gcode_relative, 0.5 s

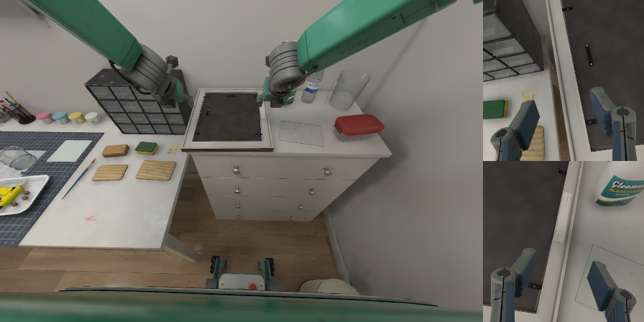R 632 -83 1095, 62 1 -79, 4 -100 1, 56. L 622 230 1094, 62 2 -79, 4 -100 0, 56. Base. Camera 120 3 1424, 61 2 -80, 3 -100 0

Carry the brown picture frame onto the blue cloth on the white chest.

M2
